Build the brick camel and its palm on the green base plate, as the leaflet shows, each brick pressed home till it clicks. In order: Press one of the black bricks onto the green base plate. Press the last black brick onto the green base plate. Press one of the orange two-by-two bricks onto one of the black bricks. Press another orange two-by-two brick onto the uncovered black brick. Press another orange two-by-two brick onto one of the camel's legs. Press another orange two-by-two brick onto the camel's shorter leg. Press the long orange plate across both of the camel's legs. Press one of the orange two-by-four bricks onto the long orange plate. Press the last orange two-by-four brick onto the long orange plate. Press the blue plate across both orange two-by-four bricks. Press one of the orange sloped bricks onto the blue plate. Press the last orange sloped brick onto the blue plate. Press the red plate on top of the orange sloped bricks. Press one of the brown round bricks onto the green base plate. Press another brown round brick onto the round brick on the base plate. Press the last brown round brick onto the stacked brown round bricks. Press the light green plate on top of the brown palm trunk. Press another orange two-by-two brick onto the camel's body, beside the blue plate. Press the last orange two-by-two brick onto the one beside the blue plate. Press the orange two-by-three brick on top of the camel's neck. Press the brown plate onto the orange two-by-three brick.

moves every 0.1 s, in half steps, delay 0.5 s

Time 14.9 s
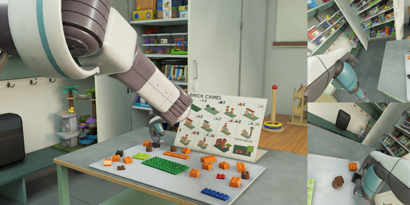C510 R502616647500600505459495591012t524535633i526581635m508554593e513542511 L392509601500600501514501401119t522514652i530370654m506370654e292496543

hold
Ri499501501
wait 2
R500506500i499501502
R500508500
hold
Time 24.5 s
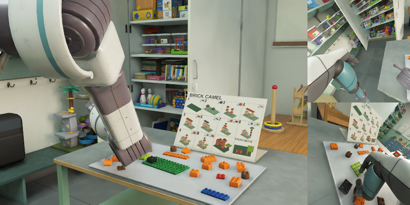C510 R464614610503600501600497502011t524536633i526581635m508554593e476570501 L392509601500600501514501401119t522514652i530370654m506370654e292496543

R500514500e501496504
R500506500500500500500e502500500
hold
hold
R500500500 L500500500
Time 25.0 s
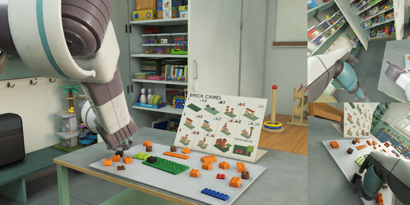C510 R457617615504600501599496484011t524536633i526581635m508554593e468561510 L392509602500600501514501401119t522514652i530370654m506370654e292496543

hold
Rt500503500i500497500
Rt500505500i500495500
hold
Ri501495500
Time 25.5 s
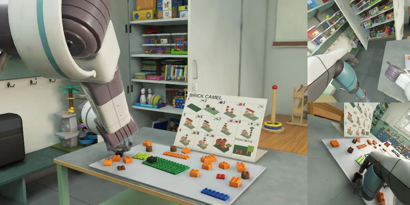C510 R457618615504600501599497484011t524536633i526581635m508554593e468561511 L392509601500600501514501401119t522514652i530370654m506370654e292497543

Rt500496500i500499500
Rt500499499i500497498m500500499
Rt501503498i501496497m500499496
Rt501507498i501493497
Ri501494498m500500496
Rm500500496
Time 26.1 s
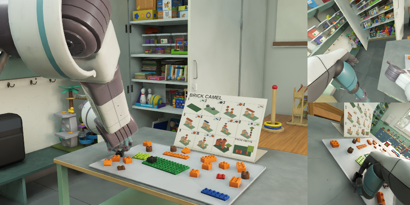C510 R457618615504600501599497484006t524539633i526577636m508554593e468561511 L392509601500600501514501401119t522514652i530370654m506370654e292496543

R500496498m500500496
R502490498i501493497m500500496e514496502
R511484494500496500500m500500496e535498499
R524478486498488500500e554504488
R539476470498480500500m500500496e576520469
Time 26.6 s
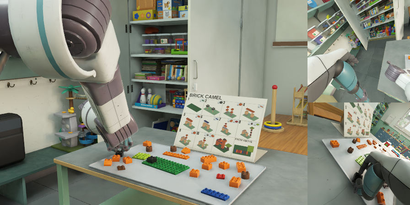C510 R457618615504600501599497484006t524538633i526576635m509554588e468561510 L392509601500600501514501401119t522514652i530370654m506370654e292496543

R557474458498472498500e598530452
R569478448496466497500e612530440
R573480444496464497500m500502498e615524437
R573484446496464497500e606522431
R573492444496464497500e598518426
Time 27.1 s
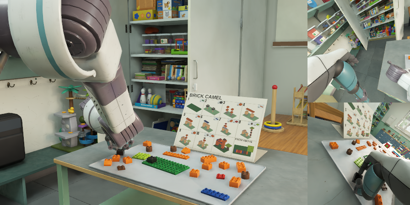C510 R460615612504600500599496490006t524538633i527576635m509554582e478562508 L392509601500600501514501401119t522514652i530370654m506370654e292496543

R571494444496464497500e599510424
R573492446496464497500e603496425
R571496444496464497500e603490423
R573498444499464496500e601484418
R573500446499464496500e598478416
